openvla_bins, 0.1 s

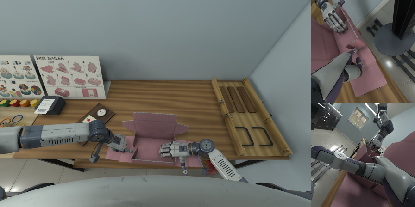R 69 295 708, -48 49 73, -88 -29 -38, 69, tips 122 1 31, 21 84 125, 4 84 124, -12 85 122, -29 92 108. L -215 254 687, -36 53 76, -93 -23 -28, 0, tips 26 -83 88, 25 -144 96, 6 -40 64, -9 -38 59, -21 -37 55. Base. Head 0 54. Camera 1524, 0 -58 -81

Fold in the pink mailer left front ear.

128 128 128 128 128 128 175 128 128 128 128 128 128 128 128 128 128 128 128 128 128 128 136 128 128 129 130 137 0 128 128 128 129 128 127 128 128 128 128 128 128 128 128 128 128 128 128 128 128
